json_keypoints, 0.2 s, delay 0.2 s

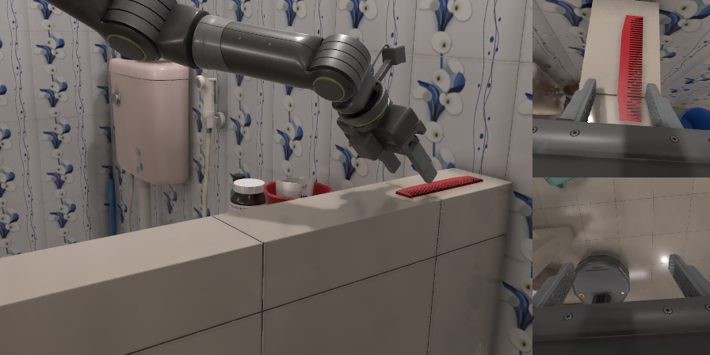R 640 -234 1099, 0 0 -100, 0 -100 0, 110. L 433 824 1034, 0 70 -71, 100 0 0, 58. Camera 1009 156 1244, -79 56 -26, 58 82 1
{"right": {"points": [640.7, -233.3, 1219.1, 640.4, -168.7, 1099.0, 640.5, -298.7, 1099.3]}, "left": {"points": [433.0, 739.4, 1119.6, 472.1, 824.0, 1034.5, 394.3, 823.9, 1034.4]}}

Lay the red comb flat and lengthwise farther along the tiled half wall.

{"right": {"points": [641.4, -233.4, 1218.8, 641.2, -168.6, 1098.7, 641.3, -298.6, 1098.9]}, "left": {"points": [447.9, 760.2, 1116.3, 486.6, 843.9, 1030.3, 408.8, 843.9, 1030.4]}}
